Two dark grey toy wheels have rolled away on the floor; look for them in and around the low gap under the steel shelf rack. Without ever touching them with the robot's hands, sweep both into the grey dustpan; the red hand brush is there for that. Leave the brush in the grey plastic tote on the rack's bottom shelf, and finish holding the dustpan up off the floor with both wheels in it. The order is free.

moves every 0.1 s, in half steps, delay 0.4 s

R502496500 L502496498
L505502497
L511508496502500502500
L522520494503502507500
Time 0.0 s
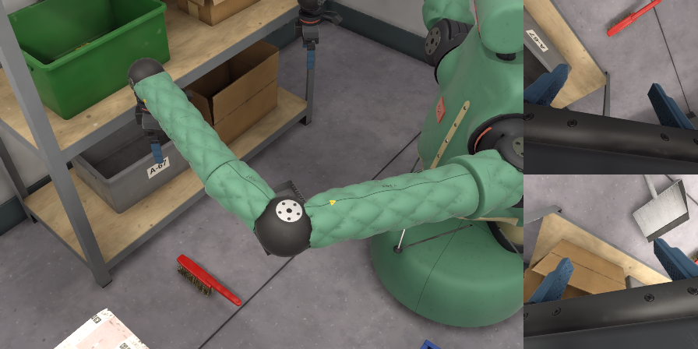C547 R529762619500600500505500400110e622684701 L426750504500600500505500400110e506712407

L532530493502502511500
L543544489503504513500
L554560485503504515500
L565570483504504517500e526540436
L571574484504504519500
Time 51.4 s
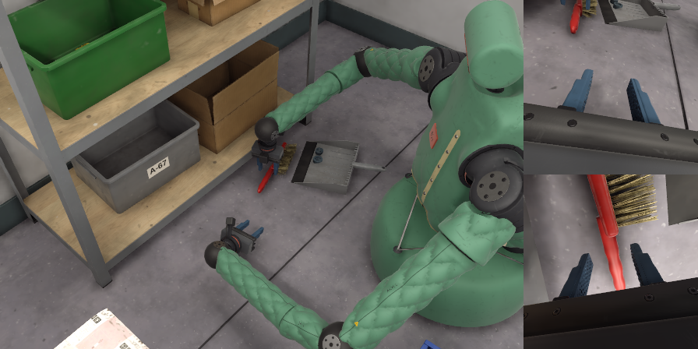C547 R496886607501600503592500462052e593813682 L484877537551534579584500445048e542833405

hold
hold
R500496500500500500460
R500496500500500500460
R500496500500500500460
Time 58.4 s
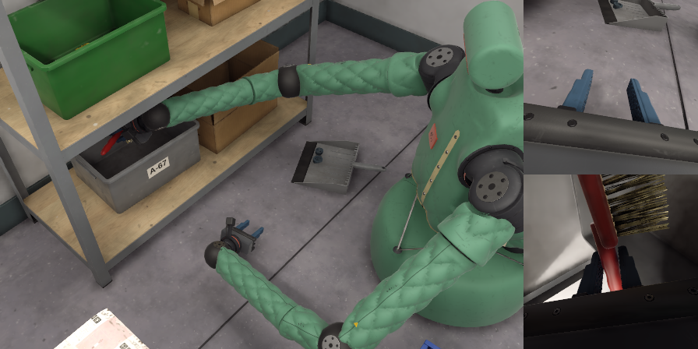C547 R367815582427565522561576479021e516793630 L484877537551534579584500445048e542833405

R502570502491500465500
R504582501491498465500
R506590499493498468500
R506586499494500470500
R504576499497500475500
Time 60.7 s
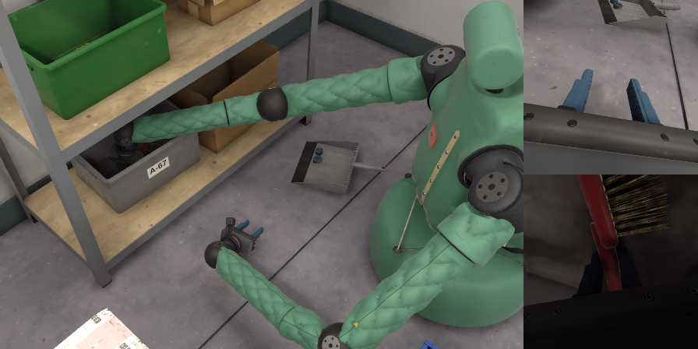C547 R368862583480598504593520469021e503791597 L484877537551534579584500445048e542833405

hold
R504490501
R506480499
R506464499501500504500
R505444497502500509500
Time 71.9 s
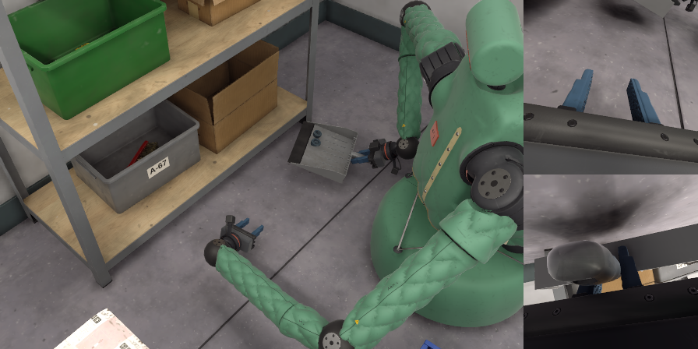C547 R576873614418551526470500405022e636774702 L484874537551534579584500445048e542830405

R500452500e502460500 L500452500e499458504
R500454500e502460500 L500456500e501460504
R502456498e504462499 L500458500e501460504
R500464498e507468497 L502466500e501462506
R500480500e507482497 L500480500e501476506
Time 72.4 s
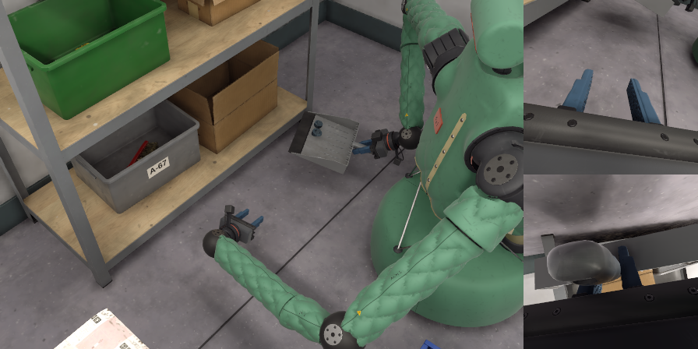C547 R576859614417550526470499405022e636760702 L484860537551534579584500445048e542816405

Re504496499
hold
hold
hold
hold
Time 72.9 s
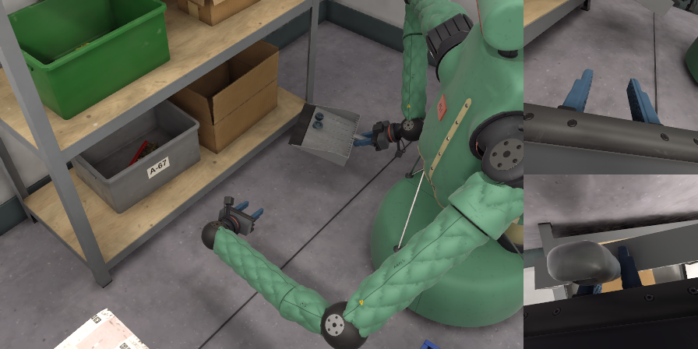C547 R576852614417550526470500405022e637753702 L484853537551534579584500445048e542808406

hold
hold
hold
hold
hold
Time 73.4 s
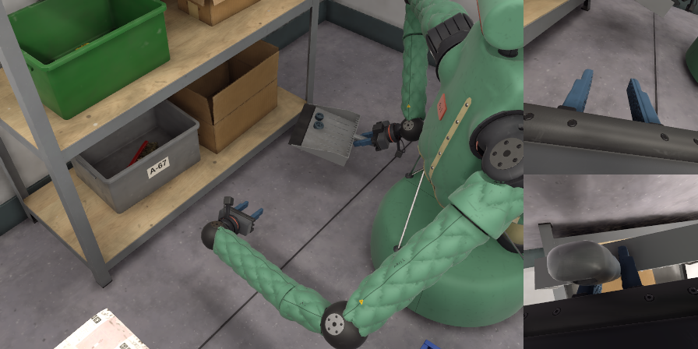C547 R576852614417550526470500405022e636753702 L484852537551534579584500445048e542808406

hold
hold
hold
hold
hold
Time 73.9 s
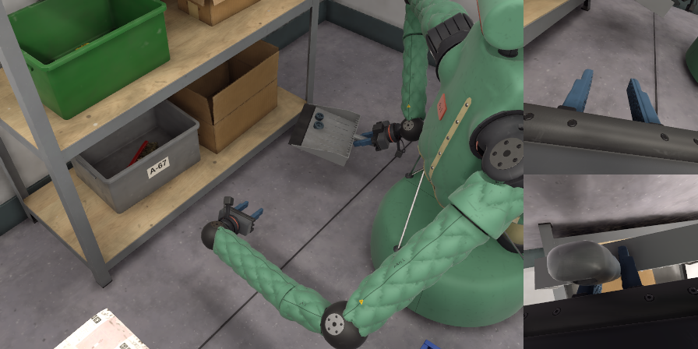C547 R576852614417550526470500405022e636753702 L484852537551534579584500445048e542808406

done
